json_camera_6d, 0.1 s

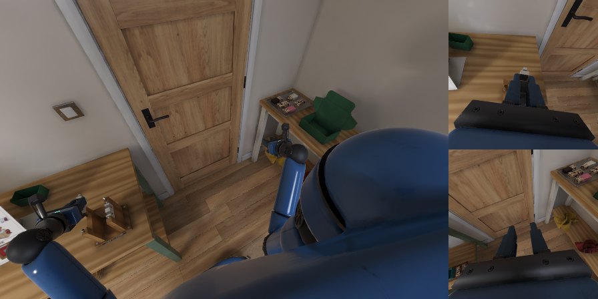R 212 -40 828, -22 -25 94, 96 -21 17, 30. L -534 197 627, -29 -16 94, 94 -23 24, 17. Base. Camera 864, 0 -63 -78
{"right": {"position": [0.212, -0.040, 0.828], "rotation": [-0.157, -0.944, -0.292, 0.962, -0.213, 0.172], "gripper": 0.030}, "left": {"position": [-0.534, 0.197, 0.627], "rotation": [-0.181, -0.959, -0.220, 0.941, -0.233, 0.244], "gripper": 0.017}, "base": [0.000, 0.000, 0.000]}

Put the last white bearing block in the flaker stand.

{"right": {"position": [0.212, -0.040, 0.828], "rotation": [-0.157, -0.944, -0.292, 0.962, -0.213, 0.172], "gripper": 0.030}, "left": {"position": [-0.539, 0.211, 0.640], "rotation": [-0.270, -0.932, -0.242, 0.894, -0.336, 0.297], "gripper": 0.010}, "base": [0.000, 0.000, 0.000]}
